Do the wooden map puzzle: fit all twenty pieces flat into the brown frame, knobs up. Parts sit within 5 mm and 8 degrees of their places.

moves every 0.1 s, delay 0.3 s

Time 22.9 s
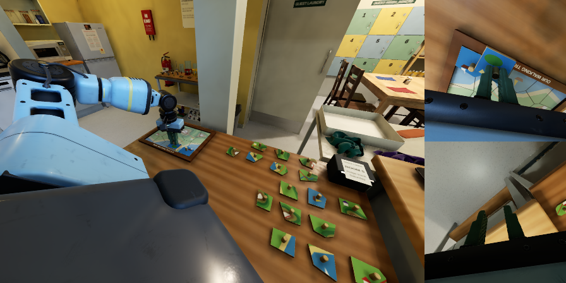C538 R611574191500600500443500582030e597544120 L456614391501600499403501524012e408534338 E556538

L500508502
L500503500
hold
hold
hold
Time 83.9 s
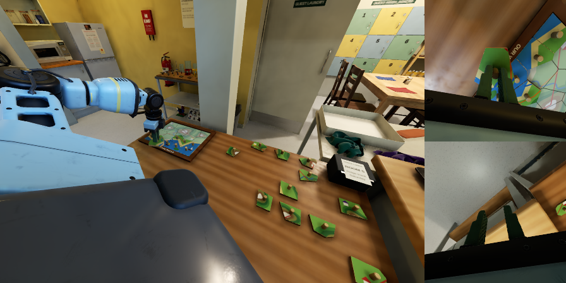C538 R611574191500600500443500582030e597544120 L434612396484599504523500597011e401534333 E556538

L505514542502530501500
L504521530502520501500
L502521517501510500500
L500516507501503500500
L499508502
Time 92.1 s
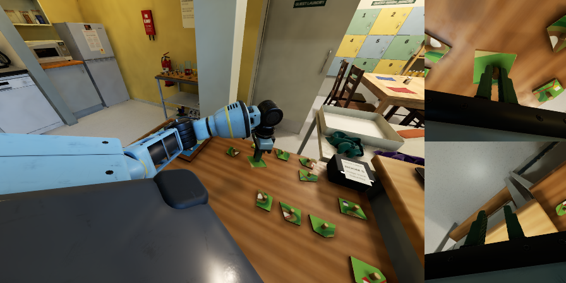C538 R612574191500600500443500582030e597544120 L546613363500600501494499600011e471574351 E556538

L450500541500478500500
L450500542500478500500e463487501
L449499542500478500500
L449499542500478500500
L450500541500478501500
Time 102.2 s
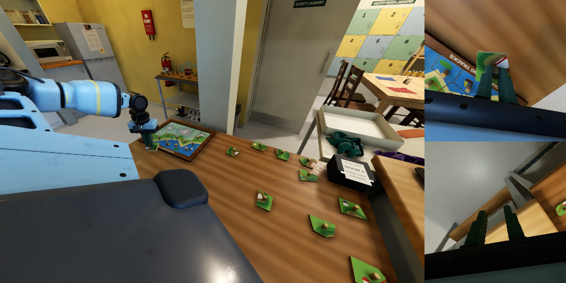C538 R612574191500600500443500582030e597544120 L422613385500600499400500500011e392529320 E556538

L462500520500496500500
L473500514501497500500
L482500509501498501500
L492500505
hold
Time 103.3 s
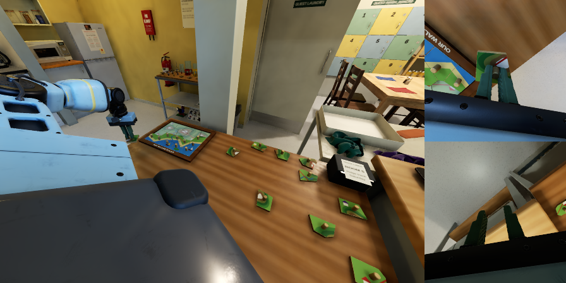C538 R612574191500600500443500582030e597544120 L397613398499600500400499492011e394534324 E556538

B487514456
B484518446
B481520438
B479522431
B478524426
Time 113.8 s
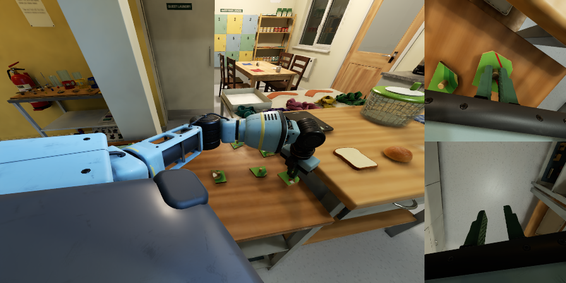C538 R611574191500600500443500582030e597544120 L580614342515598511558500418012e492565347 E556538

L437501513500455501500e455500511
L437501512500455501500e453497509
L436501511500454501500e451496506
L436501511500454501500
L436501511500454501500
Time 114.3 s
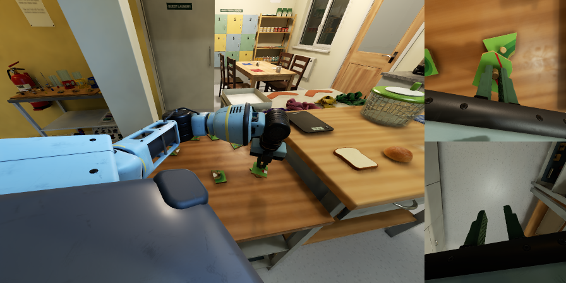C538 R612574191500600500443500582030e597544120 L547612349502598518599500489012e467566354 E556538

L436501510499454501500
L437500509499455500500
L437500508500455500500
L437500508500454501500
L437499507500454500500
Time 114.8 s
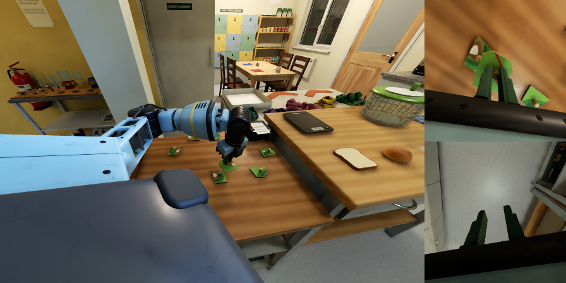C538 R612575191500600500443500582030e597544120 L512613355488598513573500568012e439561353 E556538

L437500506500455500500
L438500506500455500500
L438499506500455500500e455469467
L437499505500455500500e460472464
L438500504500455500500e464474462
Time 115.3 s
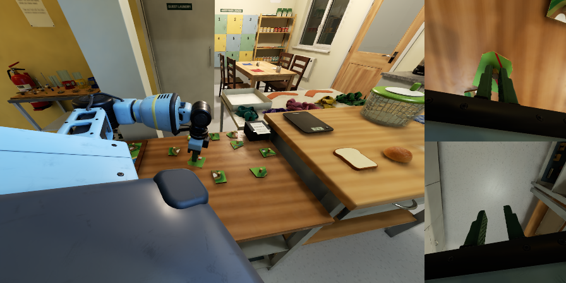C538 R612575191500600500443500582030e597544120 L478613359483598499496500600012e410546341 E556538

L437500504500455500500
L438500504500455500500
L438500503500455500500
L438500503500455500500e482486466
L438499502500456500500e484491468
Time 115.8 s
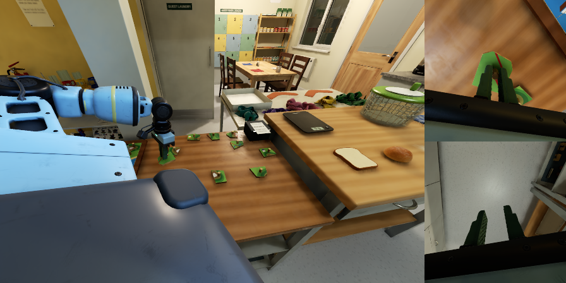C538 R612574191500600500443500582030e597544120 L444612361489598486422500563012e392531321 E556538

L438499501500456500500e487493472
L437500501500455500500e490495475
L438500501500455500500e492498479
L438500500500455500500e493500482
L438500500500456500500e493503486
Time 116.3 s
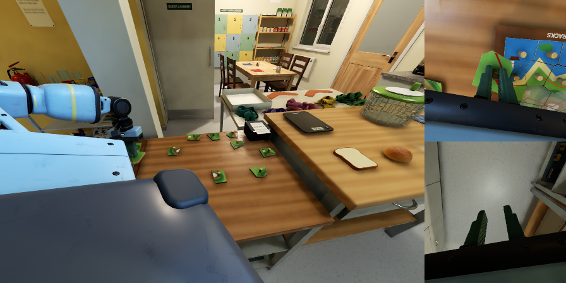C538 R612574191500600500443500582030e597544120 L410612362504598483402501483012e384526304 E556538

L437500500500456500500e494506490
L437500499500455501500e495508493
L438500498500455501500
L439501497500456500500
L440503497500458500500
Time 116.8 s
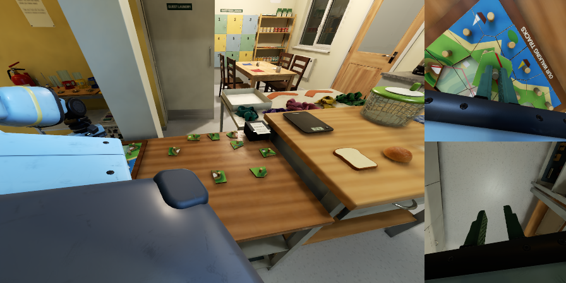C538 R612575191500600500443500582030e597544120 L376612362516598491449501414012e380528297 E556538

L449511498500465500500
L461520499500474501500
L479522500499487501500
L492519500499496501500
L498511500
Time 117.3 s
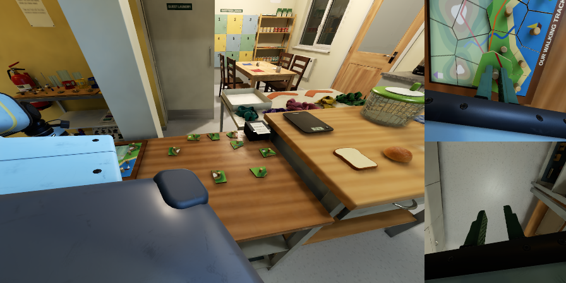C538 R612574191500600500443500582030e597544120 L345615361518598504522500402012e379539300 E556538

hold
hold
L501500500
L501501498
L501502497501501500500
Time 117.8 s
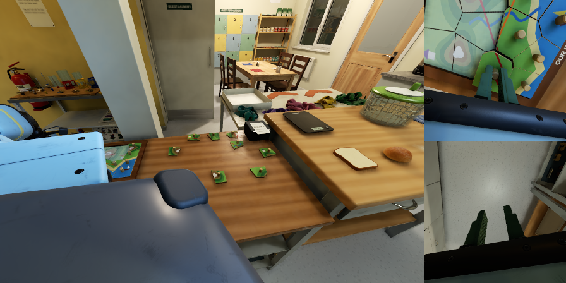C538 R612574191500600500443500582030e597544120 L341622360517599505529500404012e379544302 E556538

L501504498
L501505500
L501506500
L500506499
L500505499
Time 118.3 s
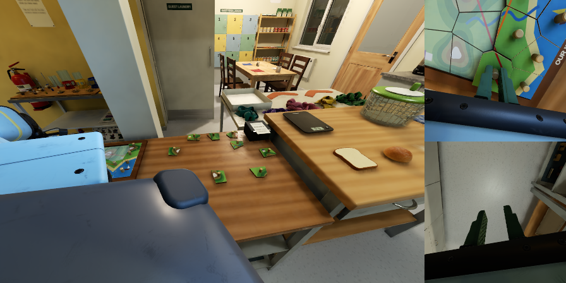C538 R612574191500600500443500582030e597544120 L342623360517598506528501404012e379544300 E556538

L500505500
hold
hold
hold
L500502500500500500510
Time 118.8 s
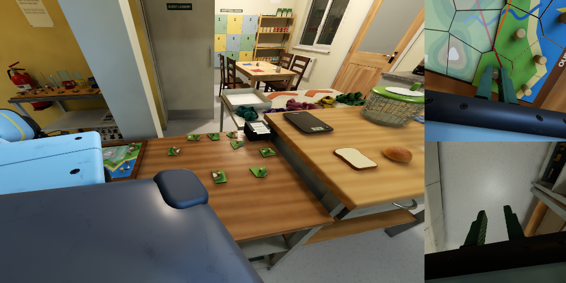C538 R612574191500600500443500582030e597544120 L342625360517598505528500404012e379545301 E556538

L500501500500500500519
hold
hold
hold
L500498500
L500492500
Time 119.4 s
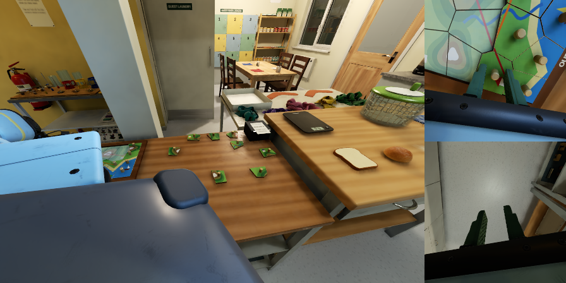C538 R612574191500600500443500582030e597544120 L342626359517598505528500404031e379545300 E556538

L503485501
L519482506499503500500
L537483512499506501500
L551490517500509501500e505470501
L559496520500511501500e508475508
L562499522499512502500e509482513
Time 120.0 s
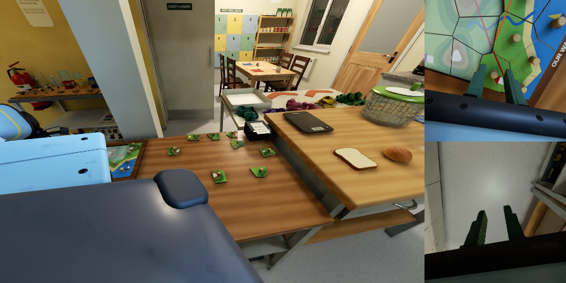C538 R612574191500600500443500582030e597544120 L347620361517599504525500403031e379537299 E556538

L561500523500512502500e510487517
L561500524500512501500
L561500525500512501500
L561500526500512502500
L559500526500512502500
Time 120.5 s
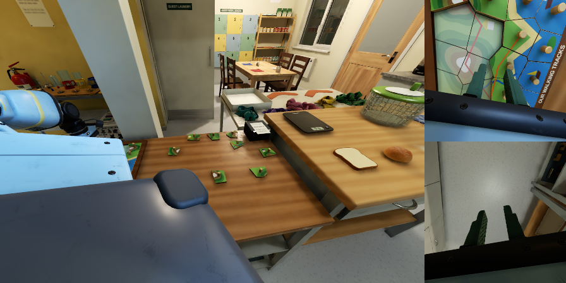C538 R612574191500600500443500582030e597544120 L379618372513599500505500400031e384527306 E556538

L559500526500513502500
L559500527501515502500
L559500528501516502500e519518531
L559500529501516502500e521524532
L558500530501516502500
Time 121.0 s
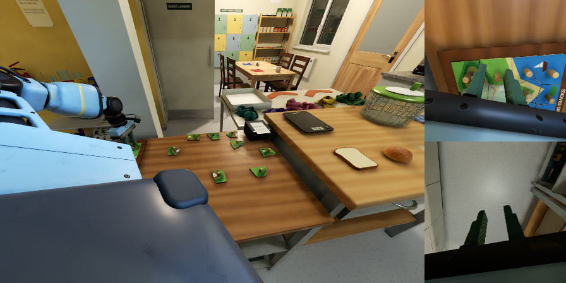C538 R611574191500600500443500582030e597544120 L412618386509600497481499402031e394528322 E556538

L557501530501516502500
L557501530501516502500
L557500531502516502500
L555500531502516502500
L554501531502516502500
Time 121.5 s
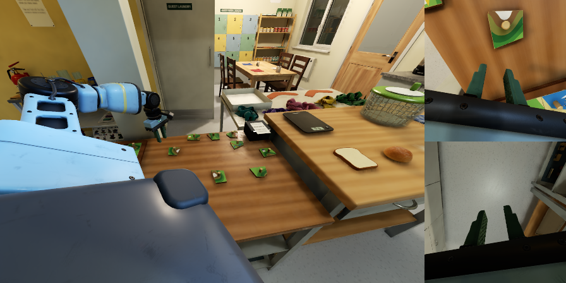C538 R612574191500600500443500582030e597544120 L443618403505600497452499412031e409544340 E556538

L547503528502514502500e556528521
L539504523502511501500e550516515
L526505517502508501500e537508509
L514508510501505501500
L505505505501503500500
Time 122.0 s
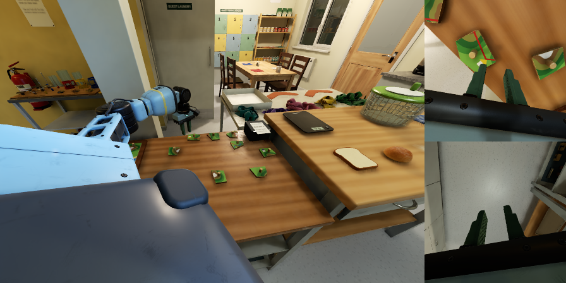C538 R612574191500600500443500582030e597544120 L471619419501600498430499429031e436561352 E556538

hold
hold
hold
L499506501
L499512501
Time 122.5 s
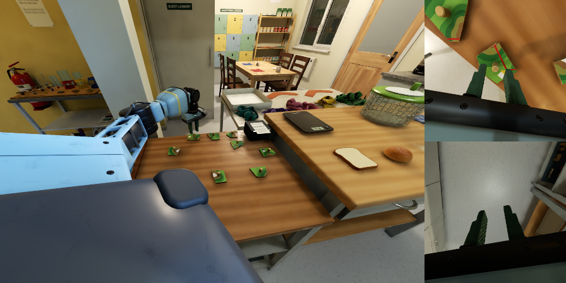C538 R612574191500600500443500582030e597544120 L477621423500600500425500434031e442562354 E556538

L500516501
L500516500500500500469
L500511500
L500505500
L500501500
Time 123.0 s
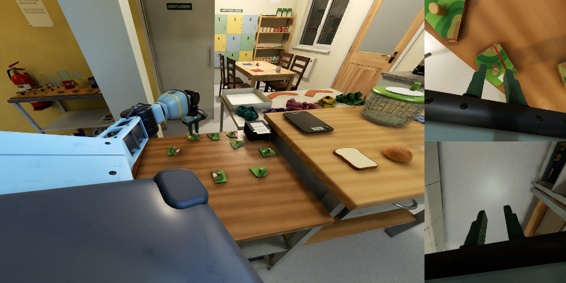C538 R612574191500600500443500582030e597544120 L477626423500600500425500434031e444564354 E556538

hold
hold
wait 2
L500492500
L498482499500504500500
L491471496501516500500
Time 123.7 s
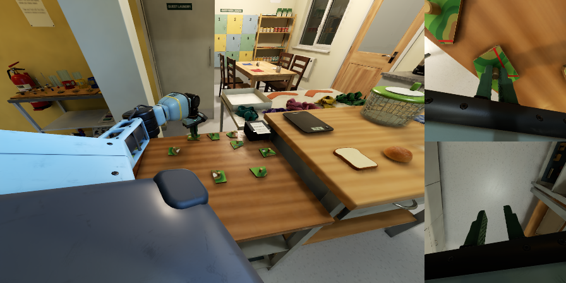C538 R612574191500600500443500582030e597544120 L477628423500600500425500434012e444565354 E556538

L483466492500529500500
L470472486500538499500
L459483481500542499500
L452492479500544500500
L451497478500545500500
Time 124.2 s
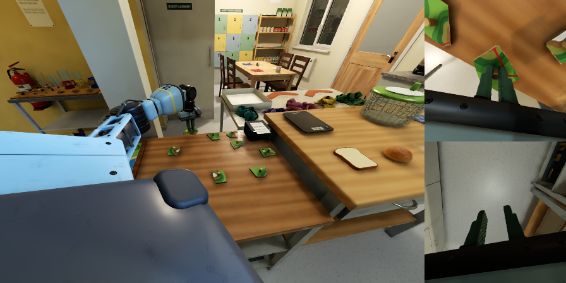C538 R611574191500600500443500582030e597544120 L469615419500600500405500467012e431558351 E556538

L452500478500545500500
L452500478500545500500e465472476
L451500477500545500500e469474475
L451500477500544500500
L451500477500545501500
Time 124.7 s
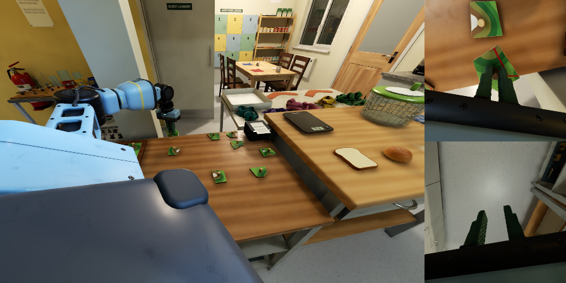C538 R612574191500600500443500582030e597544120 L443613407500600500412500548012e408543340 E556538

L452499478500545501500
L452500478500545500500
L452500478500545500500
L452500478500545500500
L451500478500545501500
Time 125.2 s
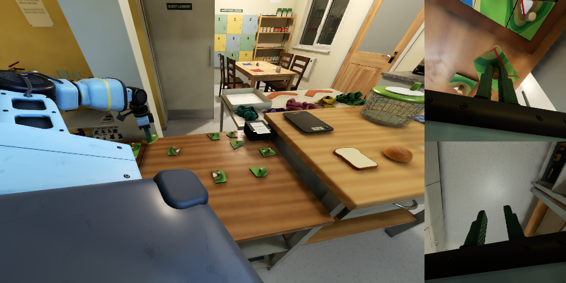C538 R611574191500600500443500582030e597544120 L417613395500600500477500597012e395531325 E556538

L452501477500545501500
L454504478500543500500
L461512482500536500500
L470519487500527500500
L483520493500515501500
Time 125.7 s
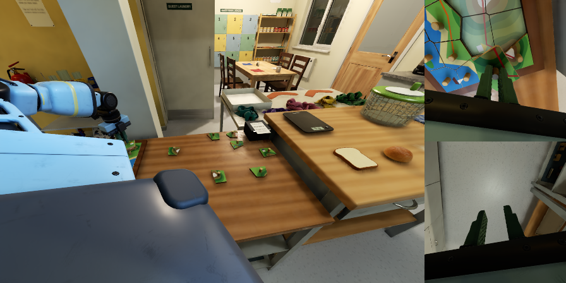C538 R611574191500600500443500582030e597544120 L391613383500600500556500583012e386530311 E556538

L493516497500505501500
L499509499
hold
L500500500
hold
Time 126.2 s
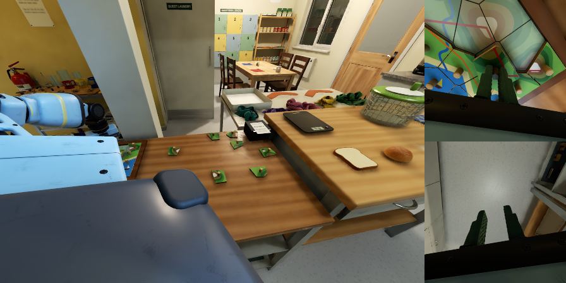C538 R611574191500600500443500582030e597544120 L382622379500600500575501566012e384534308 E556538

hold
L500501501500501500500
L500503501
L500504501
L500505501
L500505500
L500505499
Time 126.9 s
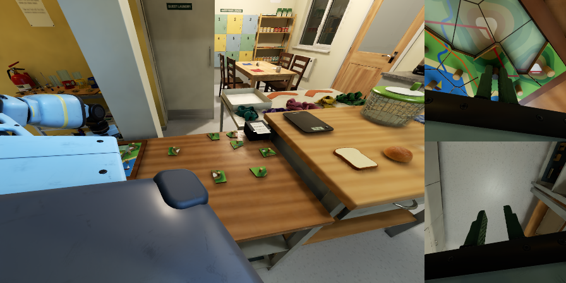C538 R611574191500600500443500582030e597544120 L382623379500600500576501565012e384535309 E556538

L500506498
L500506499
L500505500
hold
hold
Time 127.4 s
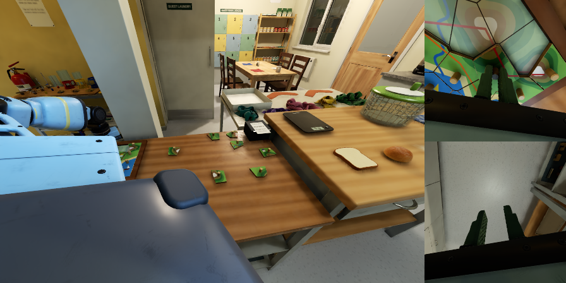C538 R611574191500600500443500582030e597544120 L382626378500600500576501565012e384536310 E556538

L499502500500500500510
L499502500500500500519
hold
hold
L501499500
